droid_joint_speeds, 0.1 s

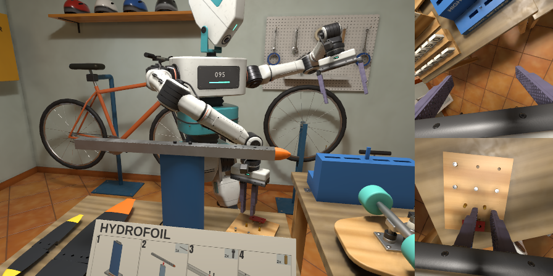R joints 85 10 -121 83 -92 58 134, 445 -41 84, 0 0 -100, -86 -51 0, 26. L joints 125 72 -97 108 -87 99 -25, 458 392 480, 34 8 -94, -80 -50 -33, 128. Torso joints 376. Base. Camera 1102 -547 588, -86 44 -27, 46 89 1

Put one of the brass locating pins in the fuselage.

[-0.05, -0.02, -0.02, -0.04, -0.02, -0.03, -0.01, 0.80, 0.00, 0.00, 0.00, 0.00, 0.00, 0.00, 0.00, 0.00, 0.000, 0.000, 0.000, 0.00]
